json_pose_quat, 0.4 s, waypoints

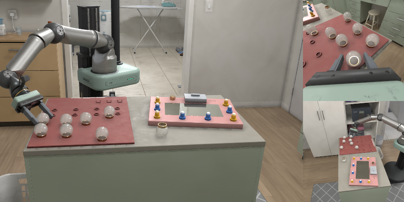R 509 -565 35, 76 30 -57, 36 -93 0, 62. Base. Camera 1679 -988 563, -72 60 -35, 63 78 3
{"arm": {"position": [0.509, -0.565, 0.035], "rotation": [0.085, -0.872, -0.163, -0.453], "gripper": 0.062}, "base": [0.000, 0.000, 0.000]}

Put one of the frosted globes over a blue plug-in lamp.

{"arm": {"position": [0.509, -0.565, 0.034], "gripper": 0.050}}
